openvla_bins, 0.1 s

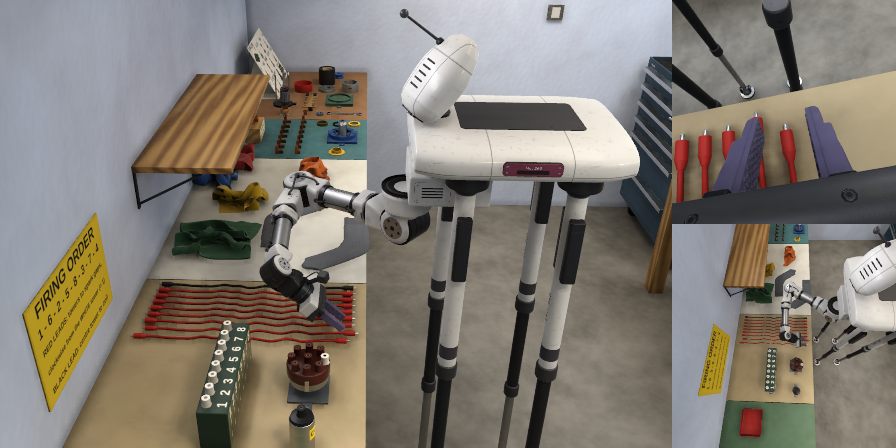R 10 256 1841, 73 61 31, -3 48 -88, 36. Base. Camera 1202, 0 -87 -49

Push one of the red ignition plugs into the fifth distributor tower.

128 128 128 128 128 128 83 128 128 128
